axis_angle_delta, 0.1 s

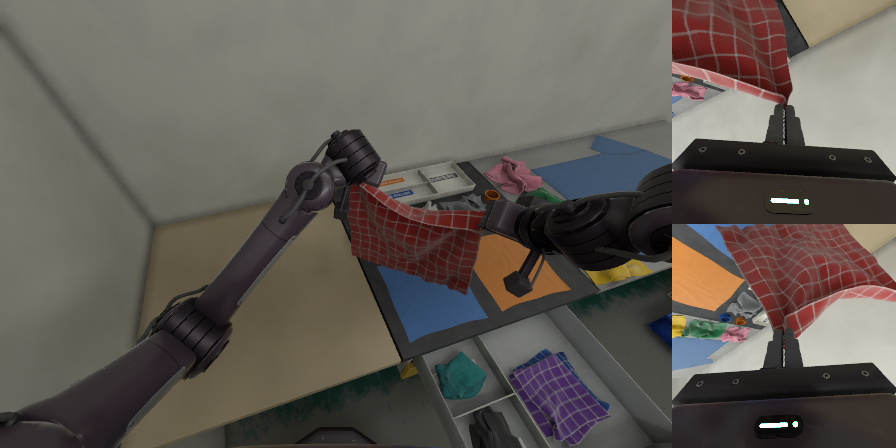R 479 -290 1197, 70 1 -71, 26 93 26, 2. L 634 -49 1197, 72 -10 -68, 30 94 18, 2. Base. Head 0 49. Camera 133 -5 1591, 66 0 -75, 0 -100 0

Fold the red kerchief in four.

right position: 1.5 3.6 -0.1; rotation: 0.27 -0.83 0.48 4.7; gripper: 0.3
left position: 1.7 3.7 -0.2; rotation: -0.22 -0.47 0.85 2.4; gripper: 0.3
base: 0.0 0.0 0.0
